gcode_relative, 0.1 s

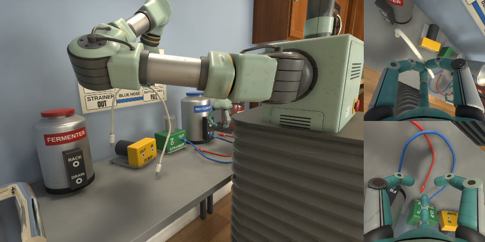R 420 -131 142, 0 0 -100, 0 100 0, 44, tips 0 -30 133, 26 15 133, -26 15 133. L 489 268 372, 50 0 -87, 81 -35 47, 4, tips 0 12 133, 4 -6 131, -9 -7 133. Base. Camera -141 667 410, 71 -67 -24, -69 -72 -4

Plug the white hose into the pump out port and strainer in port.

T1 G91 G1 X0.0 Y0.0 Z0.0 A0.0 B0.0 C0.0 S44.6
T2 G91 G1 X0.0 Y0.0 Z0.0 A0.0 B0.0 C0.0 S0.0
